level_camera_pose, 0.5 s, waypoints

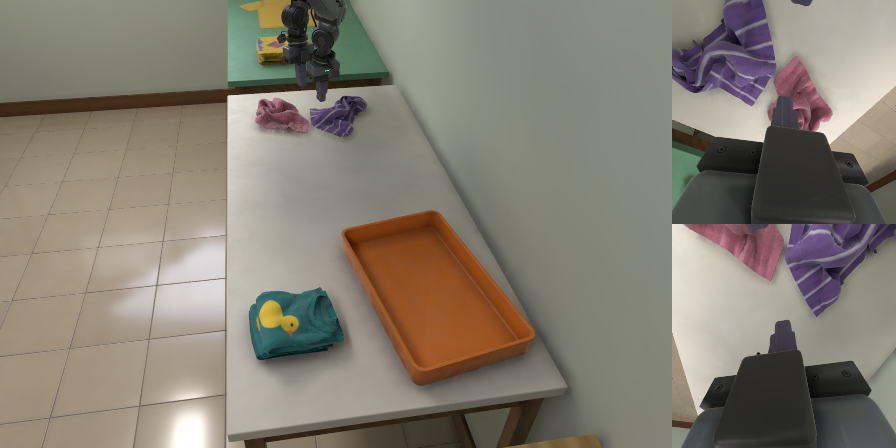R -45 771 1605, -8 99 12, 86 1 52, 0. L -112 769 1709, 7 99 -12, -86 0 -52, 0. Base. Camera 933, 0 63 78, 100 0 0
R489693651492599512586501552000 L472692677507599488414500448000 B500500500

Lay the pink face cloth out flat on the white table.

B488563515
